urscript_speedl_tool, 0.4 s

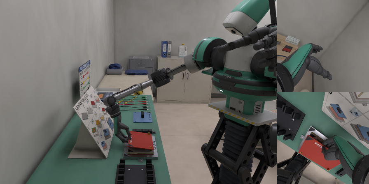R -22 550 1128, 89 44 -13, -46 88 -12, 0, tips 19 62 112, 21 72 127, 4 70 126, -12 71 121, -28 80 110. L 206 38 484, -93 29 -24, -22 8 97, 96, tips 15 12 123, 21 -106 124, 4 -106 125, -13 -107 122, -28 -104 102. Base. Camera 623, 0 26 96, 100 -2 0

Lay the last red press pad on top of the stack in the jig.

speedl(in_tool([-0.002, 0.003, 0.006, -0.23, -0.03, -0.03]), a=5) # right
rq_move(255) # right
set_thumb([-0.006, -0.035, 0.024]) # right
set_index([0.001, 0.029, 0.004]) # right
set_middle([-0.001, 0.016, 0.006]) # right
set_ring([0.000, 0.008, 0.000]) # right
set_little([0.000, 0.007, 0.000]) # right
speedl(in_tool([0.000, 0.000, 0.000, 0.00, 0.00, 0.00]), a=5) # left
rq_move(0) # left
set_thumb([0.000, 0.000, 0.000]) # left
set_index([0.000, 0.000, 0.000]) # left
set_middle([0.000, 0.000, 0.000]) # left
set_ring([0.000, 0.000, 0.000]) # left
set_little([0.000, 0.000, 0.000]) # left
set_base([0.000, 0.000, 0.000])
